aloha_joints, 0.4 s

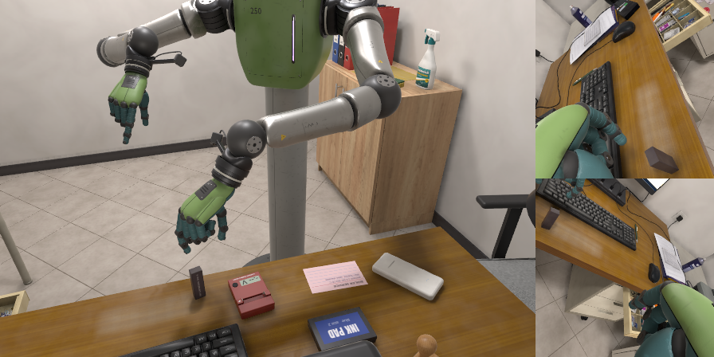R joints 56 57 -56 125 46 -82 42, 502 -220 257, 5 -14 -99, 96 27 1, 72, tips 15 -12 123, 15 106 123, 6 43 74, -10 40 66, -21 39 59. L joints 67 23 -72 66 62 -52 4, 703 85 143, 3 4 -100, -81 59 0, 38, tips 15 -10 124, 15 -84 125, 6 -44 75, -10 -40 66, -22 -39 60. Camera 1199 445 631, -79 -35 -50, -39 92 -3
[1.162, 0.406, -1.257, 1.146, 1.080, -0.899, 0.068, 0.40, 0.015, -0.010, 0.124, 0.015, -0.084, 0.125, 0.006, -0.044, 0.075, -0.010, -0.040, 0.066, -0.022, -0.039, 0.060, 0.985, 0.994, -0.982, 2.190, 0.810, -1.429, 0.732, 0.75, 0.015, -0.012, 0.123, 0.015, 0.106, 0.123, 0.006, 0.043, 0.074, -0.010, 0.040, 0.066, -0.021, 0.039, 0.059]

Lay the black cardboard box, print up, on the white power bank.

[1.168, 0.298, -1.269, 1.022, 1.043, -0.864, 0.044, 0.40, 0.015, -0.010, 0.124, 0.015, -0.084, 0.125, 0.006, -0.044, 0.075, -0.010, -0.040, 0.066, -0.022, -0.039, 0.060, 0.984, 0.995, -0.981, 2.190, 0.811, -1.428, 0.732, 0.75, 0.015, -0.012, 0.123, 0.015, 0.106, 0.124, 0.006, 0.043, 0.074, -0.010, 0.040, 0.065, -0.021, 0.039, 0.059]
